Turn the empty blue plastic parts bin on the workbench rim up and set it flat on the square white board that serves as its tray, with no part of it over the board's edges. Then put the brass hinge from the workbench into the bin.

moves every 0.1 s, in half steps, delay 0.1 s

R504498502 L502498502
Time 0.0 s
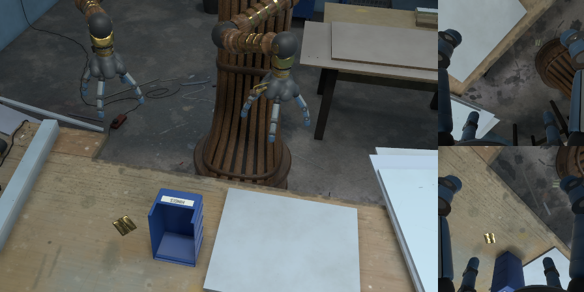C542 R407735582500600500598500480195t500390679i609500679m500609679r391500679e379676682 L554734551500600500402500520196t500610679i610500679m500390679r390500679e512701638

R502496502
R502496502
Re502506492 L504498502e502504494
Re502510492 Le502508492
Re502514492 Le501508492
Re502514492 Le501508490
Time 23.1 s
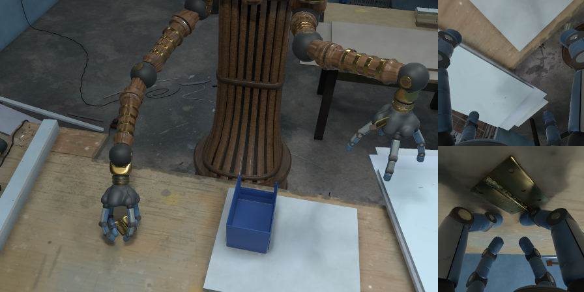C542 R419816485499579438571457444046t500468678i533500678m500534678r467500679e429744633 L638734508499600500402500520196t500610679i610500679m500390679r390500679e582685594

hold
Rt500497502
R501498510504500498500
R501500522510500499500
R500502534514502499500t500496501
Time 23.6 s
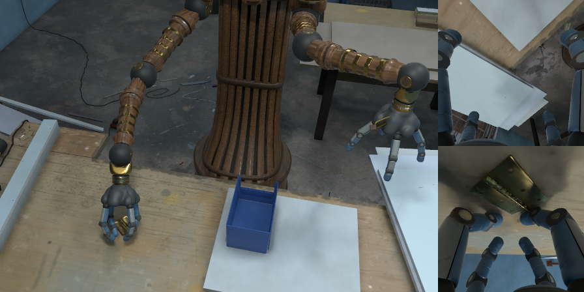C542 R420816486500580440570458443047t500467679i534500679m500534678r467500679e428743632 L638734508499600500402500520196t500610679i610500679m500390679r390500679e582685594

R499502542516502499500t500495501
R499502544518500499500
R499502544520500499500
R499502542520500499500t500495502i500499499
R501502542520500499500
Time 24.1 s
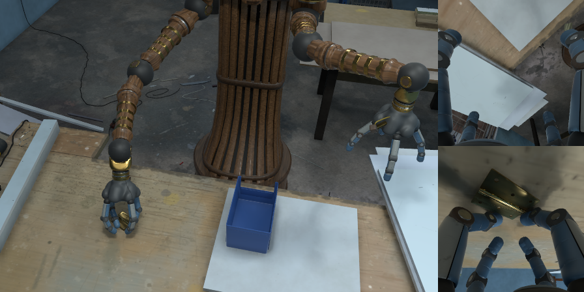C542 R420816496499588453570467437047t500467678i533501679m500534679r467500679e425741634 L638734508499600500402500520196t500610679i610500679m500390679r390500679e582685594

R501502544520498499500t500494502i501499500
R501502544520498499500
R499504544520500499500
R499504542520500499500t500495502
R501504542520500499500
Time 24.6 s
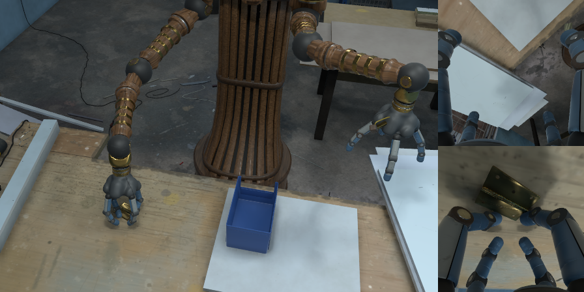C542 R419817507500595469570478432048t500466679i534500679m500534679r467500679e424739634 L638734508499600500402500520196t500610679i610500679m500390679r390500679e582685594

R501504544520500499500
R502498538518500499500t500496502e523484483
R501484520e521478479
R500476506504500498500
R500480504t500502499
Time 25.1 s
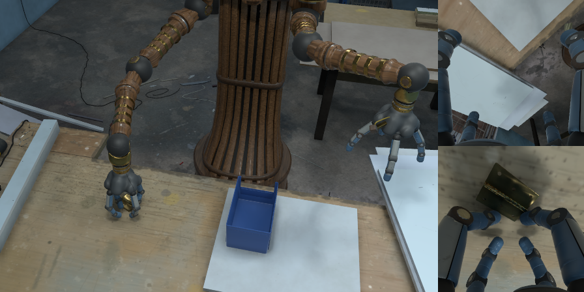C542 R420816515500598482570487430052t500462681i534500679m500534679r467500679e425735632 L638734508500600500402500520196t500610679i610500679m500390679r390500679e582685594

Rt500504498
L500498504
hold
R501498510502502500500t500496500i505500500m500505500r495500500
R500498526508504501500t500490500i510500500m500511500r489500500
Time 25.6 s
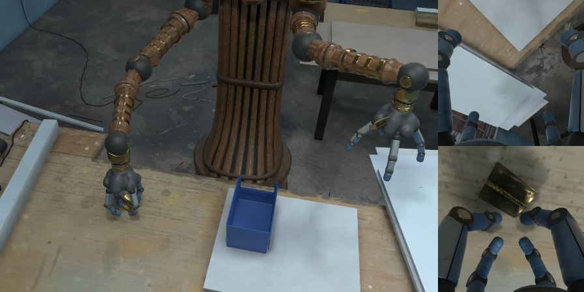C542 R420815516501599483570488429050t500465679i535500679m500535679r466500679e425735632 L638734508500600500402500520196t500610679i610500679m500390679r390500679e582685594

R501500542514506501500t500485500i515500500m500515500r484500500
R500500556518508501500t500487500i513500500m500513500r486500500
R502500560518510499500
R501500552516508499500i504500500
R502500536512504499500
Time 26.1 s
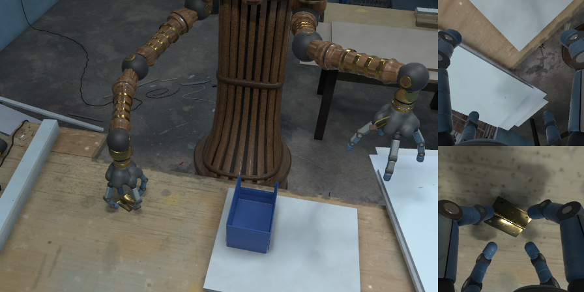C542 R420815529500600497564498423083t500448679i551500679m500551679r449500679e420736636 L638734508499600500402500520196t500610679i610500679m500390679r390500679e582685594

hold
R502498506
R502498504502500500500
hold
hold
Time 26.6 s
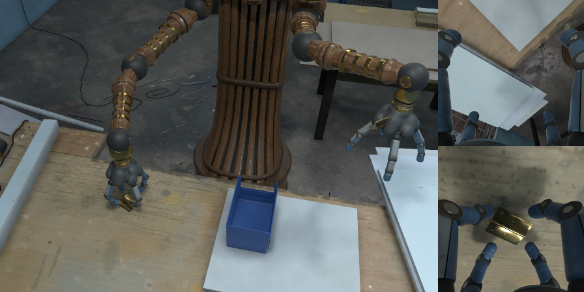C542 R420815531500600500564500423083t500448679i552500679m500551679r448500679e420736636 L638734508500600500402500520196t500610679i610500679m500390679r390500679e582685594

hold
hold
R500498502
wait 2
R498498500500494500500
R496498498500484500500
